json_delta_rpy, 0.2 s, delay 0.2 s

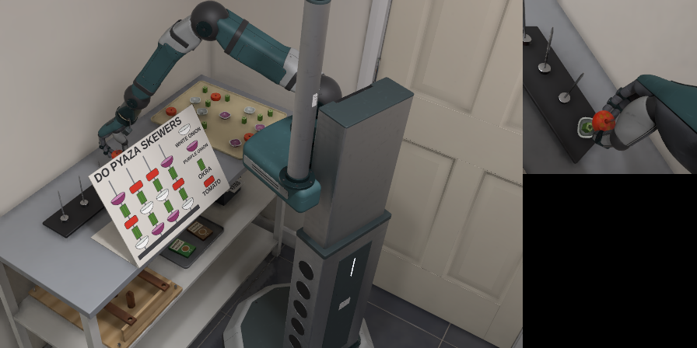R 540 368 113, -12 -8 -99, 80 58 -14, 33, tips 15 21 124, 21 69 126, 4 68 125. Base. Camera -851 987 1345, 56 -50 -66, -63 -78 5

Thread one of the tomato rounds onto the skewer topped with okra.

{"arm": {"position": {"x": -0.5, "y": -0.1, "z": -12.9}, "rotation": {"roll": -0.1, "pitch": 0.2, "yaw": 0.0}, "grip": 0.19}}
